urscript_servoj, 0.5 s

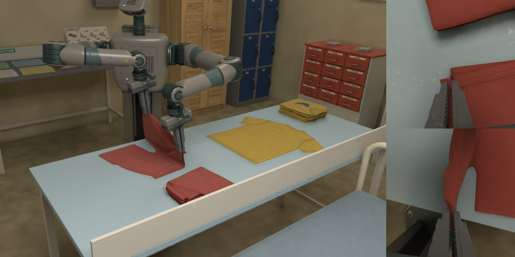R joints 101 16 -94 123 101 -75 72, 406 39 169, -8 13 -99, 56 -82 -15, 5. L joints 93 29 -100 87 -87 91 -88, 648 188 90, -9 13 -99, 55 -82 -16, 6. Torso joints 664. Base. Camera 2051 92 779, -92 10 -39, 9 100 3
servoj([1.7690, 0.2762, -1.6386, 2.1465, 1.7592, -1.3139, 1.2481]) # right
rq_move(244) # right
servoj([1.6254, 0.5063, -1.7421, 1.5250, -1.5166, 1.5853, -1.5346]) # left
rq_move(243) # left
set_torso([0.664])
set_base([0.000, 0.000, 0.0000])

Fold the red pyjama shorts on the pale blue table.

servoj([1.7603, 0.3482, -1.6324, 2.1432, 1.7764, -1.3250, 1.1736]) # right
rq_move(254) # right
servoj([1.6256, 0.4630, -1.7422, 1.4689, -1.5072, 1.6042, -1.5483]) # left
rq_move(240) # left
set_base([0.000, 0.000, -0.0005])
